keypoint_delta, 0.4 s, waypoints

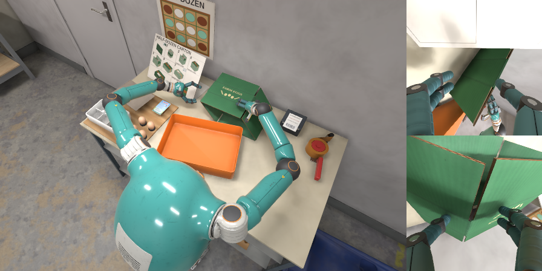R 240 972 861, -14 69 71, -88 -42 24, 86, tips 0 -52 146, 12 52 147, -12 50 147. L -47 1008 998, 90 42 9, 36 -86 36, 76, tips 0 47 146, 12 -45 147, -12 -46 147. Base. Camera 1117, 0 83 56, 100 1 0

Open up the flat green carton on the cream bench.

R537474490436479514535502498t500530496i500477499m500478499 L511501495501496501498503498t500502500i500498500m500498500 B500500500
